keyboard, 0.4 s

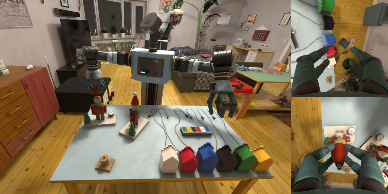R -281 366 702, -1 100 0, 99 1 15, 20, tips 19 -18 130, 19 18 130, -19 19 130, -19 -19 130. L 326 305 434, 2 88 -47, 4 -47 -88, 52, tips 18 34 131, 19 -34 131, -19 -34 131, -19 34 131. Base. Camera 607, 2 49 87, 100 -5 0

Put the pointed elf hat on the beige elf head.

R> a1 f3 x15
